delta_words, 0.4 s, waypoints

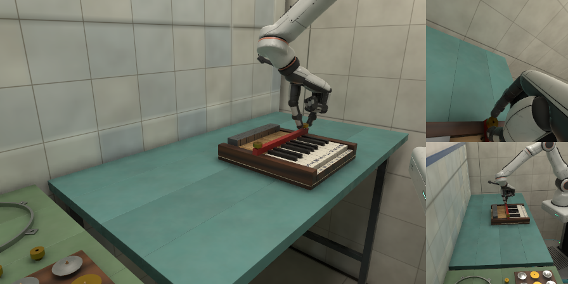R 304 256 978, 4 100 3, 96 -4 28, 8, tips 17 44 177, 25 84 178, 10 63 98, -14 59 89, -30 58 80. Base. Camera 350, 0 31 95, 100 1 0

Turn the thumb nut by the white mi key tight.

R right 0 open 5t507495500i497506500m500500499r500500500l500500500 B500500500
